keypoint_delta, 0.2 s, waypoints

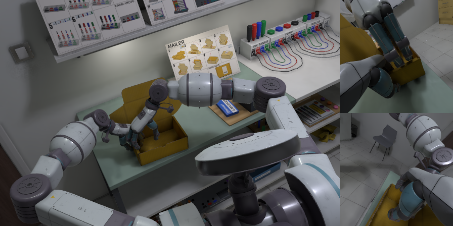R -214 965 964, 3 100 0, -90 3 -43, 72, tips 21 12 153, 30 104 154, 6 105 155. L -295 1045 1006, 1 100 0, -88 1 -47, 16, tips 22 -52 150, 29 -87 154, 6 -90 153. Base. Camera 1879, -7 64 76, 99 11 0

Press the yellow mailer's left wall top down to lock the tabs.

R500500500504500502496500498t500501500m500500500 L494500497523501513496499498t502487495i500510497m500504499 B500500500
